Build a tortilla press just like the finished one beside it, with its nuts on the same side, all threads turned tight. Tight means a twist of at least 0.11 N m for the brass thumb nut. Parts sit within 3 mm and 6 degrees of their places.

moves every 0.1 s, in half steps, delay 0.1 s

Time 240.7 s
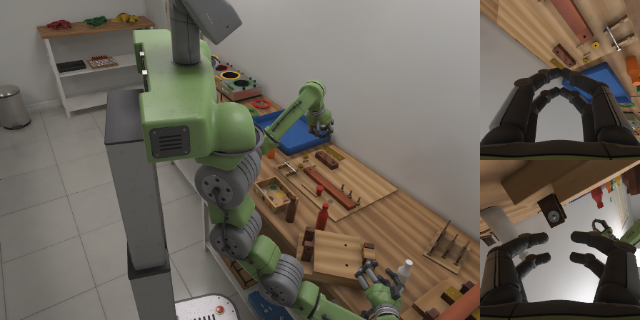C536 R611717407519512597412458523030t518477630i518523631m482523631r482477631e531686375 L585678546539583540409529529000t519508646i518495646m482494646r482507646e508677500

L423466578511500491500
Re502498499 L420466576511500491500e466516525
L416464571511500491500
L412466567509500492500
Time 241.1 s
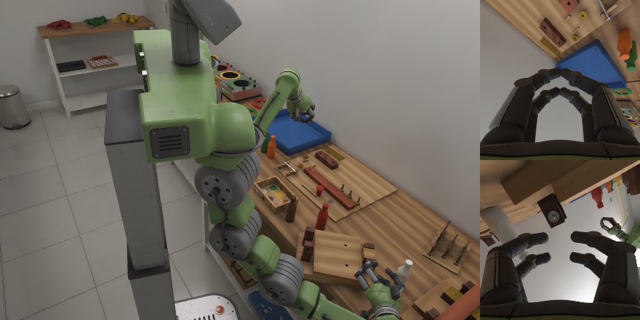C536 R611717407519512597412458523030t518477630i518523631m482523631r482477631e531685374 L569670563545577546411533532000t519508646i518495646m482494646r482507646e499680505

L409466561509500495500r500496498
L406466556507498496500
L403466553507498496500
L401466549505500497500m500503498
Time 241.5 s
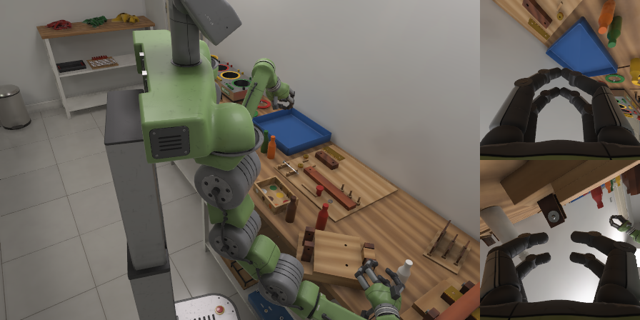C536 R611717408519512597412458523030t518477630i518523631m482523631r482477631e531685374 L549663575548572550413535534000t519508646i518495646m482494646r482507646e490680509

L398466544503500498500
L395468539
L395470535e459480522
L398474528e460484519
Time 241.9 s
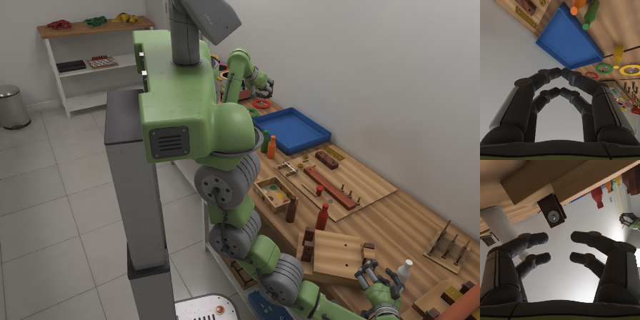C536 R611717408519512597412458523030t518477630i518523631m482523631r482477631e531685374 L527656584549571551413535535000t519508646i518495646m482494646r482507646e481676514

Re498502501 L406482521t500499501i500499501m500498501r500502501e462486511
L428494512
L452502505r500501501
L476502503t500494496i500511494m500508495r500492495
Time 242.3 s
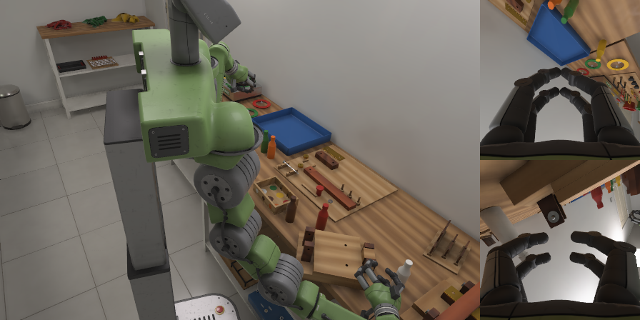C536 R611717408519512597412458523030t518477630i518523631m482523631r482477631e531685374 L511654587549571551413535535000t519508647i518493647m482492646r482508647e474674515

Lt500476484i500535475m500533476r500467476
Lt500464470i500549451m500547454r500453453
Lt500469476i500544460m500541463r500459463
Lt500475482i500537470m500534473r500466473
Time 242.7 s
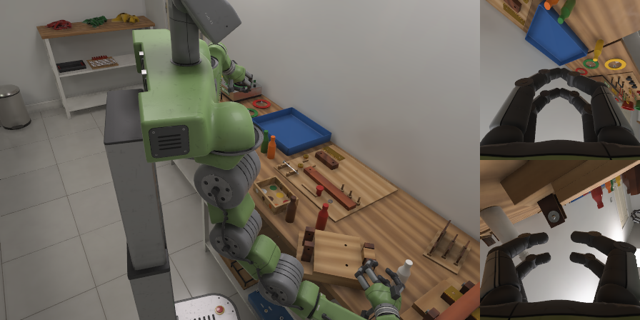C536 R611717408519512597412458523030t518477630i518523631m482523631r482477631e531685374 L511655588549571551413535534000t519505644i518496645m482495643r482505643e474674514

Lt500482488i500530478m500526481r500473481
R498500497 L498500497t500489492i500522486m500518488r500482488
Lt500495496i500512493m500509495r500491494
Lt500501500i500502499m500499500r500501500
Lt500503501i500497501m500496502r500504502
hold
